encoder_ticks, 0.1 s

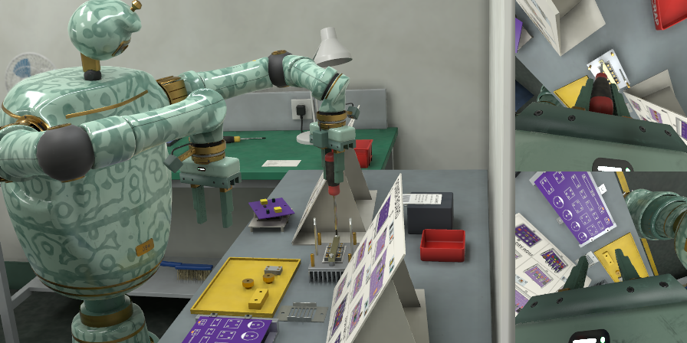R joints 108 28 -92 110 -115 110 -44, 418 -83 244, -1 0 -100, -100 1 1, 50. L joints 109 61 -101 105 132 -108 144, 463 325 211, -2 -1 -100, 92 -39 -2, 29. Torso joints 334. Base. Camera 1281 -1210 754, -53 80 -29, 84 53 -8
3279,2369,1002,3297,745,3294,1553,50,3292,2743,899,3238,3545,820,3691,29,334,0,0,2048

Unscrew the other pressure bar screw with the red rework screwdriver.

3279,2369,1002,3297,745,3294,1553,50,3273,2742,933,3236,3556,786,3498,19,334,0,0,2048
